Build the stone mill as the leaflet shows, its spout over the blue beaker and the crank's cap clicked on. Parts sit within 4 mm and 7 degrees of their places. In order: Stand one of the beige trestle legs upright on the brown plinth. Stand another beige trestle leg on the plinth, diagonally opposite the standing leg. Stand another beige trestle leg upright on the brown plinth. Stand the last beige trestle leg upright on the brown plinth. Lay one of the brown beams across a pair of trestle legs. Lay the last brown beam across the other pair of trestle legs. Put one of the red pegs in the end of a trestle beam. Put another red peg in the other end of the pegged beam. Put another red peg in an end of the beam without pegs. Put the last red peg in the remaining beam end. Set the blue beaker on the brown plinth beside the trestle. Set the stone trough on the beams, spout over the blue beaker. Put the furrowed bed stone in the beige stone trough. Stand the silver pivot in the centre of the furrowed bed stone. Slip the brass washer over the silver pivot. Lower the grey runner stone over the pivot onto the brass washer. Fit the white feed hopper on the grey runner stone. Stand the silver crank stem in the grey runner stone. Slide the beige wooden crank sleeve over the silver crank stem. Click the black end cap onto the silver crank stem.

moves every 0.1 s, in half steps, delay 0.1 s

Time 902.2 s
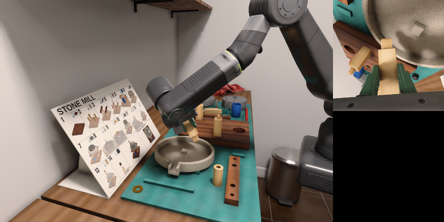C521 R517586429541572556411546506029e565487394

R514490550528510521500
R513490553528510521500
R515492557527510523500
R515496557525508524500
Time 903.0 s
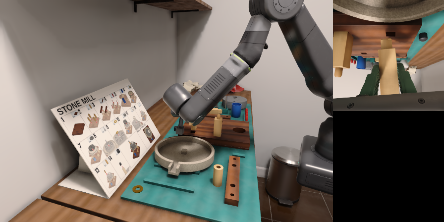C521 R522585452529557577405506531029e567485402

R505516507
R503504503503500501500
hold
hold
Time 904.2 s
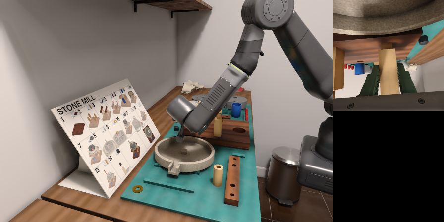C521 R522593456527554580405500532029e562490403

R503514501
hold
hold
R503502501498500501511
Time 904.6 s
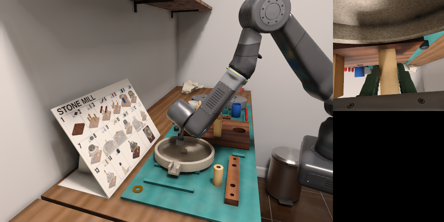C521 R522596456527554580405500532029e561491403

hold
hold
hold
R504486498
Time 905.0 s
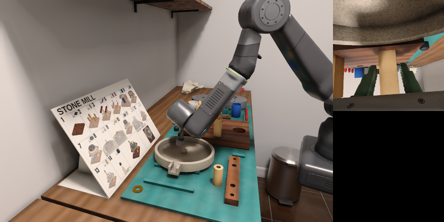C521 R522597456527554579405500532040e561492403

R504470498
R503452501
R503440501
R503430501
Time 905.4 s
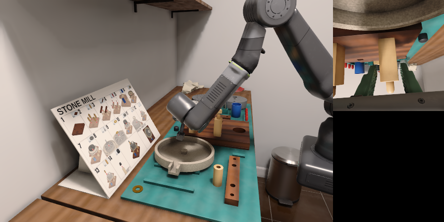C521 R523589456527555579405500532040e564488403

R503428501
R508430514499506503500
R520434537498516505500
R532454560495524509504
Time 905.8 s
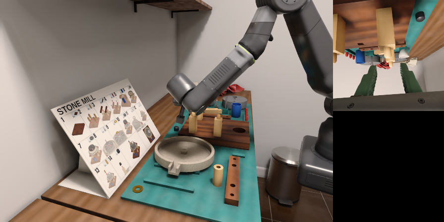C521 R523574458528556578406499535040e572480404

R541486578493530509500
R544508584492534512500
R542518580492534512500
R540520574492534512500
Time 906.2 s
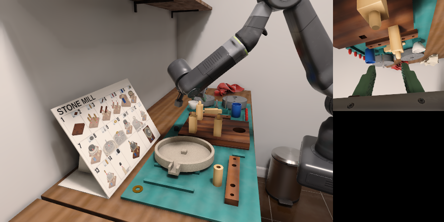C521 R532572474540563567417494556044e575477414

R538520571492534512500
R537518567492534512500
R536518565492534512500
R536518565492534512500
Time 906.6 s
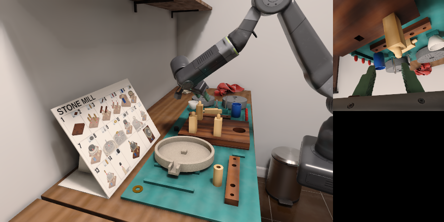C521 R539577490550570551435492575044e575479427

R533518564492534512500
R533520564492534512500
R531520565493532514500
R532518567492532512500
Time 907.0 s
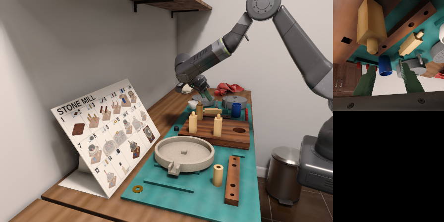C521 R546581504554578532457492590044e575483439

R533518569492534512500
R534524572492534512500
R535530574492534512500
R533542569494532511500
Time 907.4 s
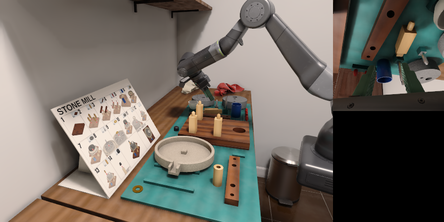C521 R553587519552584513482496598044e577488453

R528560556494530511500
R518562538495524509500
R510552520498514505500
R504532505499506503500
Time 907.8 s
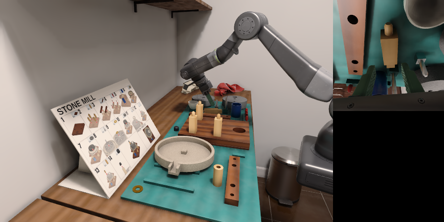C521 R558599531548588499503500600044e578498467

R501512497
hold
hold
hold
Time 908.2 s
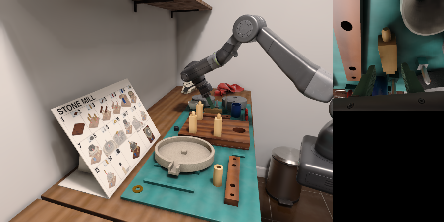C521 R558602531547588498504500600044e577501469

hold
hold
R500498496
hold
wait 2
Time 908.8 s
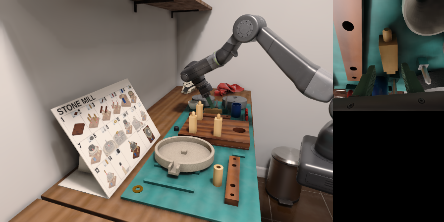C521 R558602530547588498504500600044e577501469

R501506502
R500516504501500502500
R501526502
R502532499
R499534498
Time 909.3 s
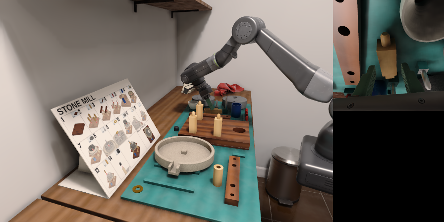C521 R558605531547588498504500600044e576503470

R499530498
R501516497
hold
hold
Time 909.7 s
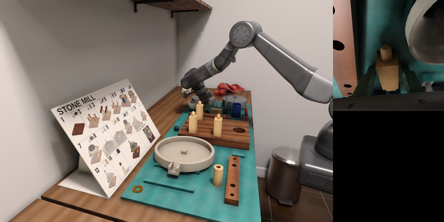C521 R558611531547588498504500600044e575506471

R502498499500500500460
R500500500500500500460
R499500498502500499460
R501498497
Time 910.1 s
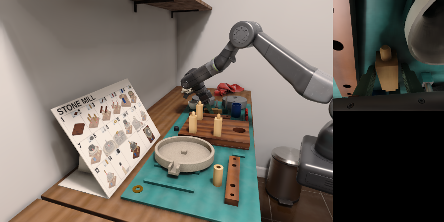C521 R558612531547588498504500600044e575506471

R501498497500500500460
hold
R501494497
R501480497
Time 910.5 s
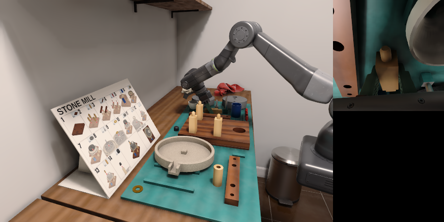C521 R558612531547588498504500600029e575506471

R501464497498500501500
R501456493491496504500
R501456487483492505500
R500458480475488508500
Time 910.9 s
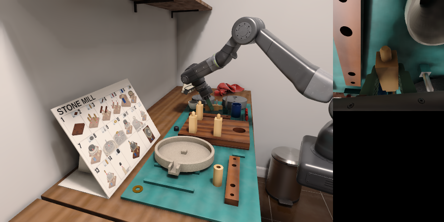C521 R558603530545589494501506600029e577502470

R502462473470486510500
R504468468468486511500
R503472466468486511500
R501476467469486515500
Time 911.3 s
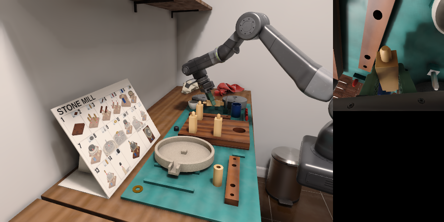C521 R558597524540589480491526596029e580499470

R501478467470486517500
R502480464470486517500
R502482464471486519500
R501484467472486520500
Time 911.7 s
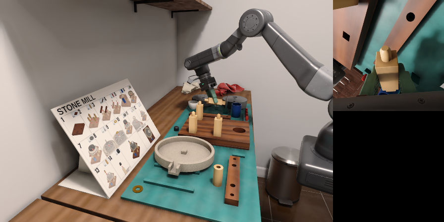C521 R559592516531587462474546585029e584495470

R501484467475486523500
R501484467475486523500
R501484467475486523500
R500486468476486525500
